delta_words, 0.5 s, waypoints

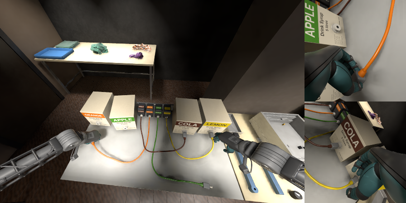R 375 584 192, 19 98 7, -41 1 91, 41, tips 16 19 124, 23 75 125, 6 75 125, -10 40 66. L -393 679 253, -50 85 14, -75 -35 -57, 20, tips 16 -30 124, 24 -65 125, 7 -65 125, -10 -43 56. Base. Camera 763, 0 75 66, 100 0 0

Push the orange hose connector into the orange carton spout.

R right 0 close 1t500500500i500500500m500500500r500501499 L left 9 away 31 tipaway 2 cw 20 tipright 8 close 15t502474490i498514495m499514494r500500500
